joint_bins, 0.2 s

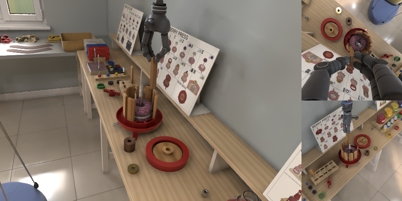R joints 116 39 -121 99 -73 17 34, 804 -288 1151, 0 0 -100, -39 92 0, 7, tips 0 -15 176, 15 14 178, -15 14 178. Torso joints 827. Base. Camera 306 -1027 1452, 48 72 -50, 85 -52 8

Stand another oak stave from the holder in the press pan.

126 139 128 134 127 123 151 0 128 128 128 128 128 128 128 128 128 127 128 128 128
